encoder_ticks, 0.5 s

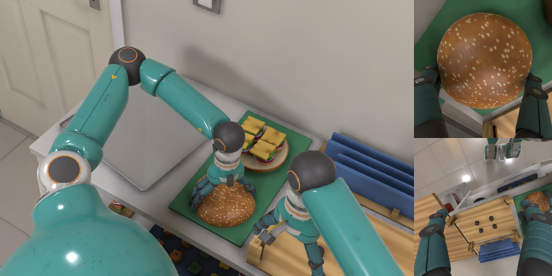R joints 156 83 -80 123 136 -102 -12, 323 -184 283, 0 0 -100, 0 100 0, 126, tips 0 -75 146, 12 74 147, -12 74 147. L joints 118 63 -85 119 -84 80 56, 440 117 24, 1 1 -100, 91 -42 0, 126, tips 0 80 143, 12 -79 144, -12 -80 143. Torso joints 370. Base. Camera -149 -472 1168, 44 50 -74, 78 -63 4
3824,2998,1135,3444,3592,887,1907,126,0,-75,146,12,74,147,-12,74,147,3393,2767,1083,3400,1092,2959,2688,126,0,80,143,12,-79,144,-12,-80,143,370,0,0,2048

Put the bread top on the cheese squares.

3825,2998,1135,3444,3592,886,1907,126,0,-75,146,12,74,147,-12,74,147,3397,2768,1086,3399,1097,2963,2687,126,0,83,141,12,-62,146,-12,-64,147,370,0,0,2048
